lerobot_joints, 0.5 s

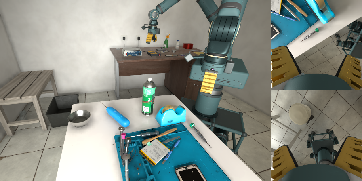R joints -29 41 -6 96 -18 53 36, 536 15 236, 0 0 -100, 0 -100 0, 87. L joints 84 4 -5 122 0 34 -89, 68 582 193, 0 0 -100, 0 -100 0, 87. Torso joints 82. Camera 75 1119 415, 42 -78 -46, -87 -48 3
{"right_j1.pos": -28.9, "right_j2.pos": 41.1, "right_j3.pos": -6.0, "right_j4.pos": 96.0, "right_j5.pos": -18.0, "right_j6.pos": 52.9, "right_j7.pos": 36.3, "right_grip.pos": 100, "left_j1.pos": 84.3, "left_j2.pos": 4.0, "left_j3.pos": -4.5, "left_j4.pos": 121.8, "left_j5.pos": -0.2, "left_j6.pos": 34.2, "left_j7.pos": -88.7, "left_grip.pos": 100, "t1.pos": 82.3}

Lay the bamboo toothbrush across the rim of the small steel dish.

{"right_j1.pos": -29.0, "right_j2.pos": 41.2, "right_j3.pos": -6.2, "right_j4.pos": 96.0, "right_j5.pos": -17.9, "right_j6.pos": 52.7, "right_j7.pos": 36.2, "right_grip.pos": 100, "left_j1.pos": 83.9, "left_j2.pos": 4.2, "left_j3.pos": -4.9, "left_j4.pos": 121.8, "left_j5.pos": -0.1, "left_j6.pos": 34.0, "left_j7.pos": -88.7, "left_grip.pos": 100, "t1.pos": 31.1}
